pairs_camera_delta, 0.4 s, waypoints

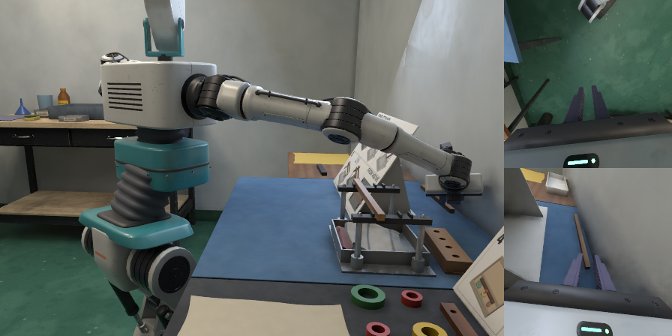R 574 92 1114, 40 34 85, 91 -4 -41, 27. L -278 -99 1530, -5 89 45, -98 3 -17, 19. Base. Camera 1180, 0 -97 -23

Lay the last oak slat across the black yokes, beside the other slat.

R: position x=+6 y=+10 z=+9 rotation rx=-0.1 ry=+0.1 rz=+0.0 | L: position x=+0 y=+0 z=+0
